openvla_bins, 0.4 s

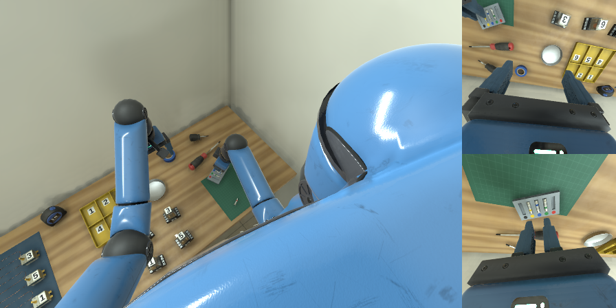R -49 49 955, -29 35 89, -46 76 -45, 20. L -248 16 754, 0 51 86, -79 53 -31, 94. Camera 928, 0 -51 -86

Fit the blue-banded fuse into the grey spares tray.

145 115 88 127 128 128 241 128 128 128 128 128 128 255
